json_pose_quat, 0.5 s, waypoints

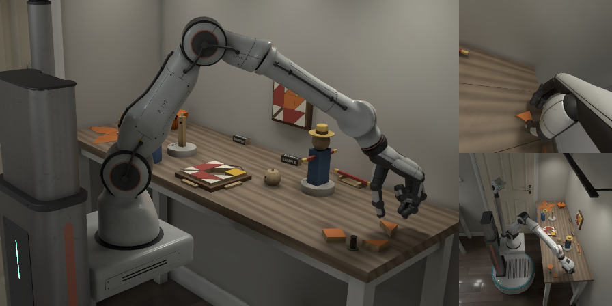R 602 -415 861, 0 0 -100, 84 -55 0, 41, tips 21 36 177, 34 98 178, 9 98 178, -14 57 94, -30 56 85. Base. Camera -748 -1155 1499, 67 67 -32, 71 -70 3
{"arm": {"position": [0.602, -0.415, 0.861], "rotation": [0.000, 0.880, 0.474, -0.002], "gripper": 0.041, "thumb": [0.021, 0.036, 0.177], "index": [0.034, 0.098, 0.178], "middle": [0.009, 0.098, 0.178], "ring": [-0.014, 0.057, 0.094], "little": [-0.030, 0.056, 0.085]}, "base": [0.000, 0.000, 0.000]}

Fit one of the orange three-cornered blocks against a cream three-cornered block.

{"arm": {"position": [0.600, -0.414, 0.841], "thumb": [0.022, 0.036, 0.177]}}
